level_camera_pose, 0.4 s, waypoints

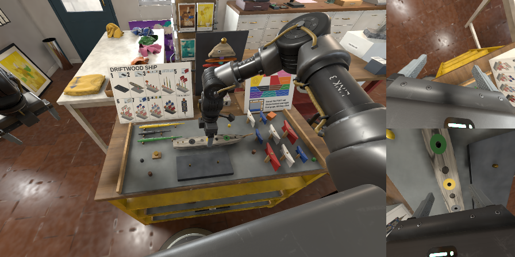R 67 564 429, 0 100 0, 11 0 -99, 84. L -514 383 326, -29 94 17, 50 0 87, 110. Base. Camera 1446, 0 76 64, 100 0 0
R517641357500600500511500401084 L371596331471594517550500587110 B500500500

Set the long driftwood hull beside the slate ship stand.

R517642358500600500512500401084 L355603327488589543596500528110
